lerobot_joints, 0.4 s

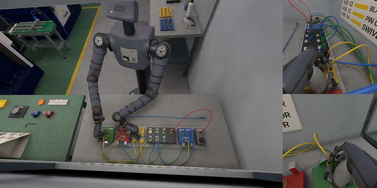R joints 37 19 -48 77 16 -43 79, 671 -48 69, 23 57 -79, 94 -33 4, 2, tips 18 34 106, 20 57 108, 7 46 62, -10 44 56, -22 42 51. L joints 34 -1 -41 67 -33 -107 151, 609 170 63, 61 25 -75, 36 -93 -3, 2, tips 18 -34 107, 19 -57 109, 7 -46 62, -11 -44 55, -22 -42 50. Torso joints 806. Base. Camera 727 343 1053, -44 -22 -87, -31 95 -8
{"right_j1.pos": 36.9, "right_j2.pos": 18.6, "right_j3.pos": -47.6, "right_j4.pos": 77.2, "right_j5.pos": 16.2, "right_j6.pos": -43.3, "right_j7.pos": 78.6, "right_grip.pos": 2, "right_thumb_x.pos": 17.9, "right_thumb_y.pos": 34.3, "right_thumb_z.pos": 106.5, "right_index_x.pos": 20.1, "right_index_y.pos": 57.1, "right_index_z.pos": 108.4, "right_middle_x.pos": 6.8, "right_middle_y.pos": 45.6, "right_middle_z.pos": 61.6, "right_ring_x.pos": -10.0, "right_ring_y.pos": 43.7, "right_ring_z.pos": 55.5, "right_little_x.pos": -22.2, "right_little_y.pos": 42.0, "right_little_z.pos": 50.8, "left_j1.pos": 34.1, "left_j2.pos": -1.4, "left_j3.pos": -40.7, "left_j4.pos": 66.9, "left_j5.pos": -33.1, "left_j6.pos": -107.3, "left_j7.pos": 151.3, "left_grip.pos": 3, "left_thumb_x.pos": 17.8, "left_thumb_y.pos": -33.7, "left_thumb_z.pos": 106.8, "left_index_x.pos": 18.6, "left_index_y.pos": -56.7, "left_index_z.pos": 108.8, "left_middle_x.pos": 6.7, "left_middle_y.pos": -45.5, "left_middle_z.pos": 62.5, "left_ring_x.pos": -10.5, "left_ring_y.pos": -43.5, "left_ring_z.pos": 55.4, "left_little_x.pos": -22.1, "left_little_y.pos": -42.4, "left_little_z.pos": 50.5, "t1.pos": 806.3, "forward.pos": 0.0, "left.pos": 0.0, "turn_left.pos": 0.0}

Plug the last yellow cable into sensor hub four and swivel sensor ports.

{"right_j1.pos": 36.7, "right_j2.pos": 17.9, "right_j3.pos": -47.7, "right_j4.pos": 75.2, "right_j5.pos": 15.9, "right_j6.pos": -41.8, "right_j7.pos": 78.4, "right_grip.pos": 0, "right_thumb_x.pos": 18.9, "right_thumb_y.pos": 46.3, "right_thumb_z.pos": 100.5, "right_index_x.pos": 21.1, "right_index_y.pos": 45.1, "right_index_z.pos": 101.4, "right_middle_x.pos": 6.8, "right_middle_y.pos": 45.6, "right_middle_z.pos": 62.5, "right_ring_x.pos": -10.3, "right_ring_y.pos": 43.0, "right_ring_z.pos": 55.0, "right_little_x.pos": -21.4, "right_little_y.pos": 41.5, "right_little_z.pos": 50.4, "left_j1.pos": 34.1, "left_j2.pos": -1.7, "left_j3.pos": -40.5, "left_j4.pos": 65.0, "left_j5.pos": -33.0, "left_j6.pos": -105.9, "left_j7.pos": 152.0, "left_grip.pos": 0, "left_thumb_x.pos": 18.9, "left_thumb_y.pos": -46.7, "left_thumb_z.pos": 99.7, "left_index_x.pos": 20.8, "left_index_y.pos": -42.6, "left_index_z.pos": 100.8, "left_middle_x.pos": 6.8, "left_middle_y.pos": -45.0, "left_middle_z.pos": 61.7, "left_ring_x.pos": -10.8, "left_ring_y.pos": -43.8, "left_ring_z.pos": 55.3, "left_little_x.pos": -21.6, "left_little_y.pos": -42.3, "left_little_z.pos": 50.5, "t1.pos": 806.2, "forward.pos": 0.0, "left.pos": 0.0, "turn_left.pos": 0.0}
